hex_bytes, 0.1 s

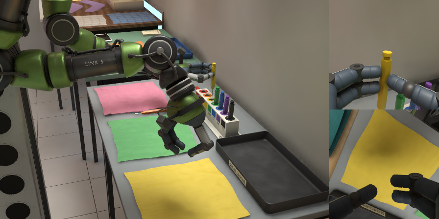R 46 487 723, 1 100 0, -79 0 61, 17, tips 0 -18 129, 12 17 131, -12 17 131. L 166 471 1179, 99 0 -14, -14 0 -99, 6, tips 0 12 129, 12 -12 130, -12 -12 130. Base. Camera 634, 0 46 89, 100 0 0

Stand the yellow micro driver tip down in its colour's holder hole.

800800800800800800DCB8008008008008008008008008007E47FF7FA800800800FFF800800800800800800800800800800800800
